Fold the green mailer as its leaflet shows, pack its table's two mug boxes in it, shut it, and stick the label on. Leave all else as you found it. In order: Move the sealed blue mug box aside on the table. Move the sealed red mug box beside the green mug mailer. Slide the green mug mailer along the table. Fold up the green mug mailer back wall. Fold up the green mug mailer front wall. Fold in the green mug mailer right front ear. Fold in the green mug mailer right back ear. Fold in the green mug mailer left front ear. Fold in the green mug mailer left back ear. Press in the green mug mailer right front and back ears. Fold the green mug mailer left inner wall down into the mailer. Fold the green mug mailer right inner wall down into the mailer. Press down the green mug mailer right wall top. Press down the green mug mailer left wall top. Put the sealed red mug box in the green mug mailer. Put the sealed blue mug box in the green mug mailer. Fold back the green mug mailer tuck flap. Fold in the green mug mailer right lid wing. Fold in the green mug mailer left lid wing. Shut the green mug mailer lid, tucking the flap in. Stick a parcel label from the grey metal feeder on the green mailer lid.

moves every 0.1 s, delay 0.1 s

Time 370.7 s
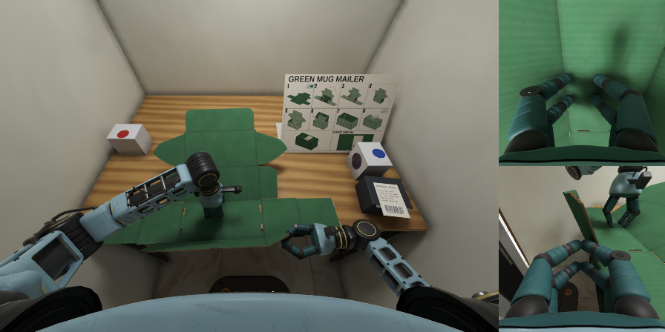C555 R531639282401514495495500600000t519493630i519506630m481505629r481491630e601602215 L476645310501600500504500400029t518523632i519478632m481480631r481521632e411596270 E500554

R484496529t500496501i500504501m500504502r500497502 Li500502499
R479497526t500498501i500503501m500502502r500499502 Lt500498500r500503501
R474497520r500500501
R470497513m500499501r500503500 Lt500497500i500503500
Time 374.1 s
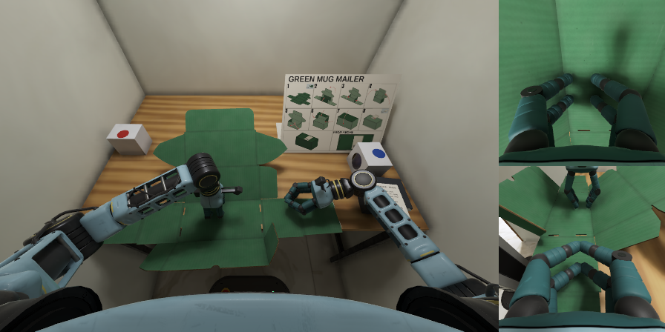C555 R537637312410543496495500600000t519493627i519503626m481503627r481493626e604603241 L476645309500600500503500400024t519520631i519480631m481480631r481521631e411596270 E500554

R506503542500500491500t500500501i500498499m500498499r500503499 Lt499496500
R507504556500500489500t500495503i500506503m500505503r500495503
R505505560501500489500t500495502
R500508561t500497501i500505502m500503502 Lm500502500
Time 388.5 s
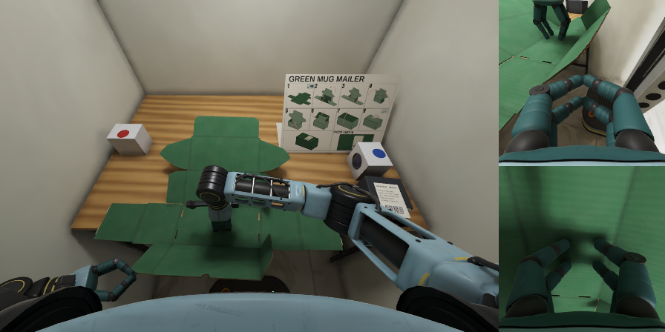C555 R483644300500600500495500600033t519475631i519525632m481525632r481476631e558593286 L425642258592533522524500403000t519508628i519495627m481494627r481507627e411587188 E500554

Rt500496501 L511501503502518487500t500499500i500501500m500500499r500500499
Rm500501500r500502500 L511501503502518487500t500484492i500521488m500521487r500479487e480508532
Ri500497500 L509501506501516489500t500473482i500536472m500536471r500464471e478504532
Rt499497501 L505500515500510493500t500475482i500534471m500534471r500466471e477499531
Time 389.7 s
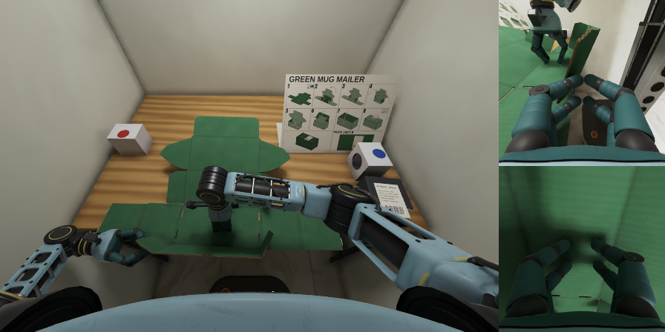C555 R483645299500600500495500600029t519476631i519521631m481526631r481476631e559593286 L432638278599514496496500400002t519512630i519493627m481490629r481511629e398595216 E500554

Rt500499501 L524492519t500478488i500526482m500530480r500470480
Rm500496500 L527493512t500471480i500535469m500539466r500461466
Rt500500501m500495500 L529495505t500478485i500527478m500531475r500469475
L530497497t500479488i500524483m500528479r500472480
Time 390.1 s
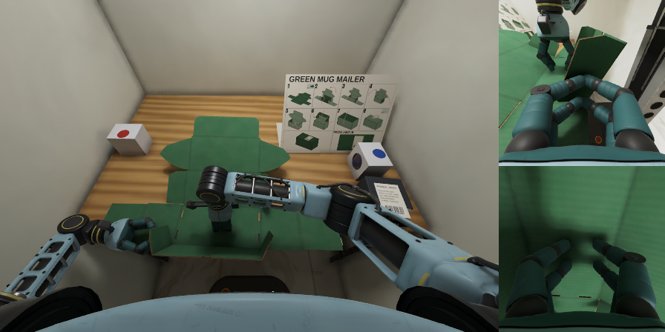C555 R483645299500600500495500600031t519476631i519523631m481526631r481476631e559593286 L439636282599514496496500400000t518507627i519498624m481496626r481505626e399596217 E500554

L518499493500500502500t500475484i500530476m500534472r500466473
Rm500494500r500504500 L488499492500500505500t500473483i500532474m500536470r500464470
L461499498500499509500r500464470
Rt500501500m500493499 L449500509500499513500t500472482i500533473r500463470
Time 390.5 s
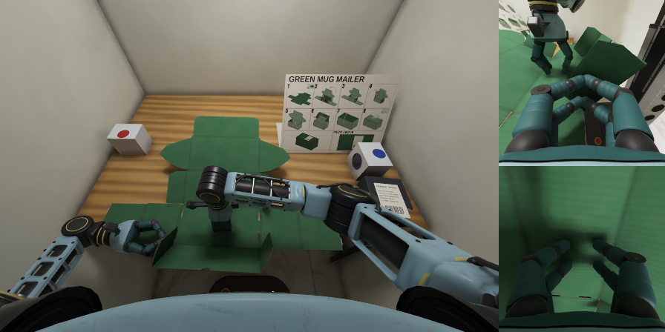C555 R483645299500600500495500600031t519476631i519523631m481526631r481476631e558593286 L441635280598517496496500400000t518507628i519499625m481496627r481505627e400596214 E500554

L454501524500498514500m500537468r500463469e480486520
Rm500492499 L468502543500498515500t500473482i500531474m500535470r500464470
Rt500501501 L481503557500497516500t500479487i500525481m500529478r500471478
Rm500492500 L490504565500496516500t500484491i500518488m500522485r500478485
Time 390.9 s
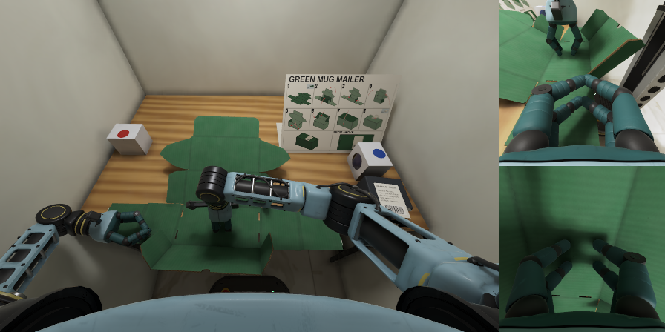C555 R483645299500600500495500600030t519476631i519523631m481525631r481477631e558593286 L427636289594533498498500400000t518507629i519499625m481496628r481505628e394591220 E500554

L493503559500496514500t500490495i500510494m500514492r500486492
Rm500492500 L496502539500497509500t500497499i500501500m500504498r500496498
L498501519500498505500t500503501i500493503m500497501r500504501
Rt500502500m500493499 Lt500503501m500497501
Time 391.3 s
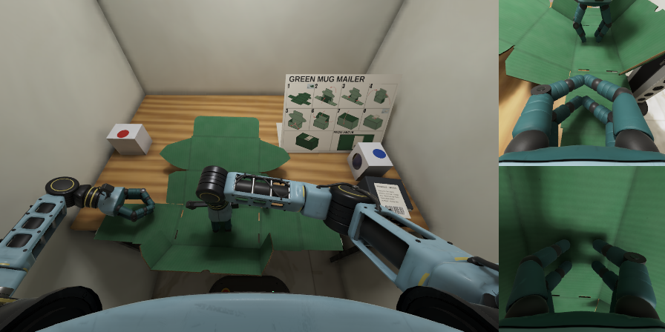C555 R483644299500600500495500600031t519476632i519523631m481523631r481476632e558593286 L424637307589546501501499400000t518508629i519496627m481494628r481507628e392592235 E500554

hold
Rt500503500 Lt500491496i500511494m500513493r500487493
Rr500505499 Lt500478488i500529480m500529480r500470480
Lt500472480i500538467m500537466r500462467
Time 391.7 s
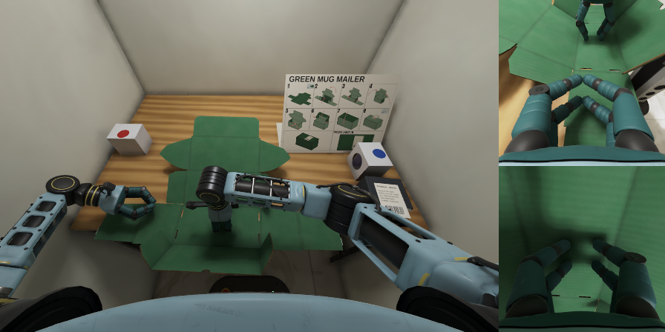C555 R483645299500600500495500600031t519476631i519523631m481523631r481477631e558593286 L424637307588547501502499400000t518507629i519495627m481495628r481507628e392592235 E500554

L501500500t500478485i500530475m500531474r500468474
Rt500503500 L501501500t500484490i500523483m500524482r500476482
Rr500501500 Lt500490494i500515490m500516489r500484489
Rt500504500r500497500 Lt500496498i500506496m500507495r500493495
Lt500503502i500496502m500498501r500502501
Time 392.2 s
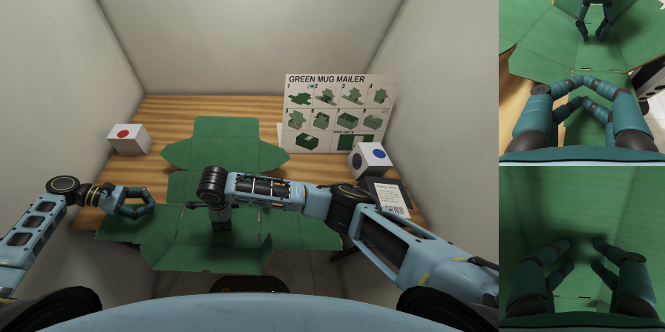C555 R483645299500600500494500600031t519476631i519523631m481522631r481481631e559593286 L424637307588547501502500400000t518507628i519496626m481495627r481506627e392592234 E500554

Rm500495500r500496501 Lt500505502i500494502m500495502r500505502
Rt500505501r500496501 Lr500505502
L500500506500500501500t500495498i500507497m500506497r500494497
L498501525500498505500t500481489i500526484m500525483r500475483
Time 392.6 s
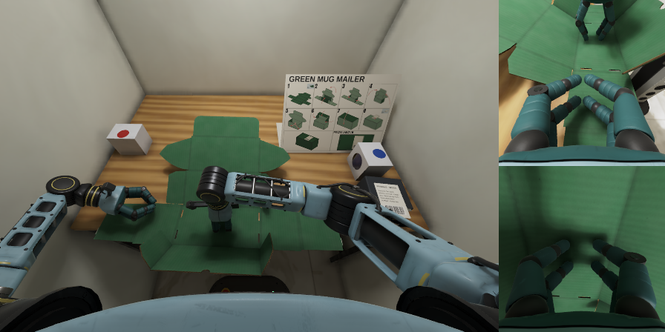C555 R483645299500600500494500600031t519476631i519523631m481522631r481478631e559593286 L424637307588547501502500400003t518511630i519491628m481491629r481510628e392592234 E500554

Rt500505500m500495500 L496503546500497510500t500471480i500538468m500538467r500462467
L495505561500496513500t500477484i500531474m500532473r500468474
Rm500495499 L496506566500496513500t500483490i500523483m500524482r500476483
L501508567500497510500t500489494i500515490m500516489r500484490
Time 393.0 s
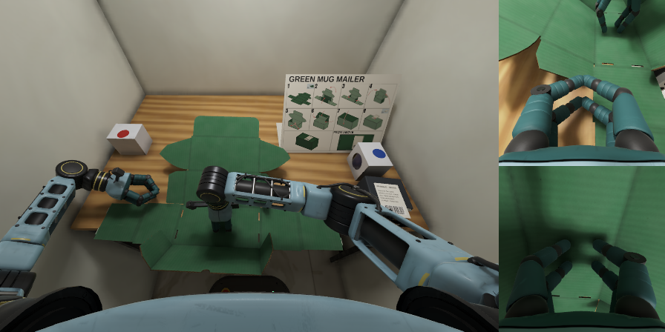C555 R483645299500600500494500600030t519476631i519523631m481523631r481477631e559593286 L423639325582557504505500400000t518506628i519497626m481496626r481505626e395592250 E500554

L510509562t500495498i500507496m500508496r500492496
Rt500505500 L530508545t500502501i500498501m500499501r500502501
Rm500496500r500498501 L541505524t500505502i500493503m500494503r500506503
L528503499501499498500
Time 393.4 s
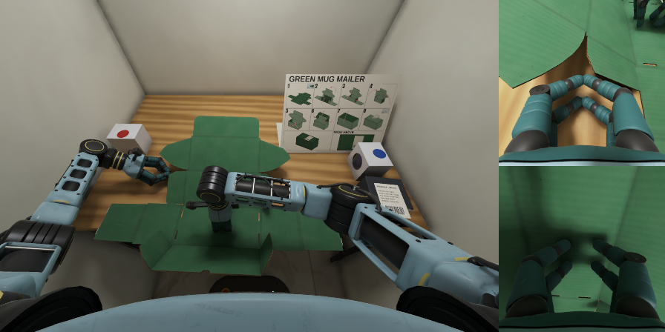C555 R483645299500600499494501600030t519476631i519523631m481522631r481477631e559593286 L428641341579561505506500400000t518508629i519495627m481494627r481507627e403591265 E500554

L509501481501500494500t500499499i500504497m500505496r500494497
Ri500501501m500500501 L498502470501501492500t500498499i500512493m500514493r500487493
Rm500501501 L493499467501502490500t500483489i500528479m500530479r500471479
Rt501503500m500502501 L495498467500502488500t500482488i500528478m500529478r500471478
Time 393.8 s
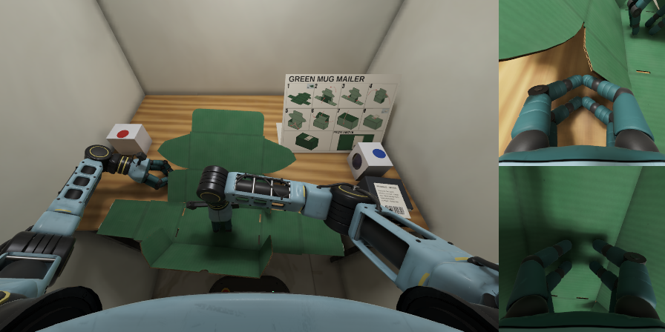C555 R483645299500600499494501600028t518478631i519523631m481519631r481476631e558593286 L431641334584554505505500400000t518506627i519496625m481495626r481506626e402595259 E500554

Rr500499501 L499497467500503487500t500488493i500519487m500520486r500479486
Rm500503501 L504494468500505487500t500495497i500510494m500512493r500488493
Rt501502500m500504501 L509491470500506486500t500501501i500501500m500503499r500497499e497503483
L515489474500506484500t500507504i500492504m500494503r500506503
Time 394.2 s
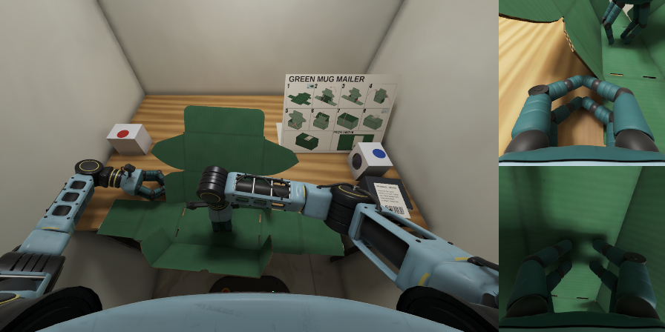C555 R483645299500600499494501600028t518479631i519523631m481520631r481476631e559593286 L432639322591540501501500400000t518507627i519495625m481495626r481506626e400597251 E500554

Rt501501500m500505501r500500501 L521489479500505484500
Rm500506501 L527491485499503485500i500495503
L531493491499502488500t501489494i500517490m500517490r500483490
Rt501500500i500501501m500507501 L533497499t501476485i500534475m500533474r500466475
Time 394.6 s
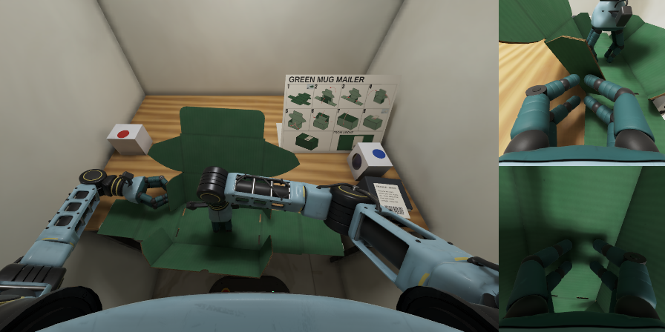C555 R483645299500600500494500600028t519479631i519523631m481521631r481476631e559593286 L440635316597524497497500400001t518509629i519492628m481493628r481508628e402600247 E500554

L527500506500501498500t501473481i500538468m500537467r500462468
Rt500499500m500506501 L500501510500500506500t500479486i500530475m500531474r500468474
Rm500506501 L472501512501500512500t500485491i500523483m500524482r500476482
Rt500498501i500501502 L458506513501501512500t500491495i500515490m500517489r500483489
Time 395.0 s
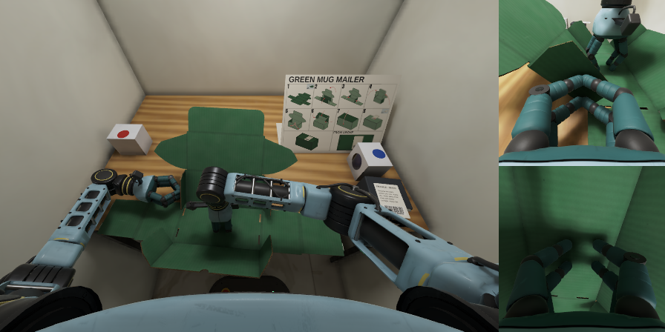C555 R483645299500600500494500600028t519479630i519523631m481523631r481476631e558593286 L442635318596527496496500400000t519506627i519496625m481496626r481505626e403600249 E500554

Rm500506502 L462511515500502507500t500497499i500507497m500508496r500492496
Rt500498501 L483518515499504497500t500503502i500497502m500499501r500501501
Rt500498501r500501501 L502520513499504490500t500506503i500492504m500494503r500506503
Rt500498501m500504501 L510515509499503490500i500493503
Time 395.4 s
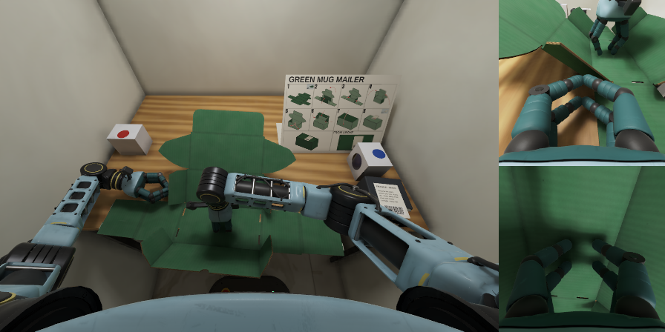C555 R483645299500600500495500600028t519478631i519522631m481524631r481476631e559593286 L433639323595529493493500400000t519508628i519494626m481494627r481507627e403597257 E500554

Rt500497501 Lt500496498i500506497m500505497r500495497
Rm500504501r500502501 Lt500481490i500526483m500525483r500475483
Lt500471480i500538467m500538466r500462467
Ri500503501m500503501 Lt500478485i500530475m500531474r500469474
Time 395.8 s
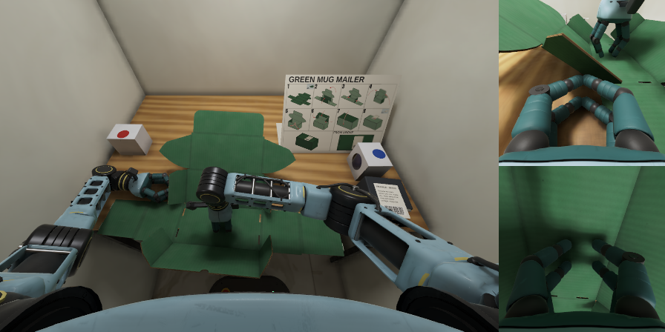C555 R483645299500600500495500600028t519478631i519522631m481524631r481476631e558593286 L435642324597522491491500400000t519506627i519496625m481495626r481506626e408597265 E500554

Rt500497501r500503501 L500500500500500500500t500484490i500522484m500524483r500476483
Rt500496501 Lt500490495i500514491m500516490r500484490
Lt500496498i500506497m500507496r500493496
Rt499496501i500504501 Lt500502502i500497502m500498501r500502501
Rr500504501 Lt500506503i500492504m500494503r500506503
Li500493503
Rt500495501m500502501 Lt500498499i500502499m500502499r500498499
